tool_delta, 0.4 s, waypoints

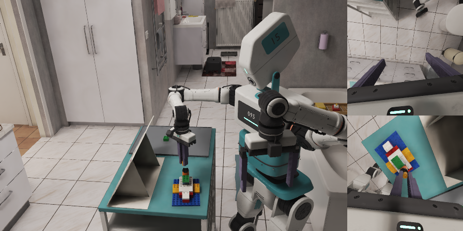R -2 871 1288, 0 100 1, -68 -1 73, 14. L 238 617 775, 0 100 0, 99 0 10, 128. Base. Camera 1016, -2 44 90, 100 6 0

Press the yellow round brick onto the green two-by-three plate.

R538465524500501500486 L500500500500500500500 B500500500
